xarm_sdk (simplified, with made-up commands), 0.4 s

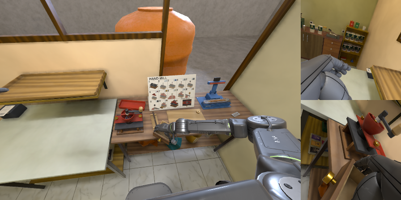R 418 -136 91, -1 0 -100, 66 75 -1, 81, tips 12 -20 99, 18 96 101, 4 94 104, -10 94 99, -24 87 86. L 398 420 551, 79 25 -56, 30 -95 0, 81, tips 13 10 103, 18 -89 104, 3 -89 105, -11 -90 102, -24 -88 86. Base. Head -9 46. Camera 132 -12 738, 69 -10 -72, -15 -99 0
right.set_servo_cartesian([418.3, -135.7, 91.1, -179.6, -0.4, 138.8])
right.set_gripper_position(850)
right.move_thumb(12.5, -19.7, 98.9)
right.move_index(17.5, 95.6, 100.8)
right.move_middle(3.8, 94.3, 103.5)
right.move_ring(-10.5, 94.4, 99.3)
right.move_little(-23.6, 87.0, 86.3)
left.set_servo_cartesian([398.3, 420.0, 551.4, 180.0, -56.0, 17.6])
left.set_gripper_position(850)
left.move_thumb(12.6, 10.3, 103.3)
left.move_index(17.8, -89.0, 104.3)
left.move_middle(3.3, -89.5, 105.3)
left.move_ring(-10.6, -90.1, 102.1)
left.move_little(-23.6, -87.9, 85.7)
base.move(0.0, 0.0, 0.0)
head.move(-8.6, 45.8)

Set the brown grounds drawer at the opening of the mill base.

right.set_servo_cartesian([383.0, -31.6, 78.9, -179.6, -0.8, 160.1])
right.move_thumb(9.5, -6.1, 103.1)
right.move_index(16.8, 83.9, 105.0)
right.move_middle(3.6, 84.4, 105.3)
right.move_ring(-9.8, 91.6, 100.4)
right.move_little(-23.7, 86.7, 86.8)
left.set_servo_cartesian([398.5, 420.2, 551.2, 179.9, -56.0, 17.6])
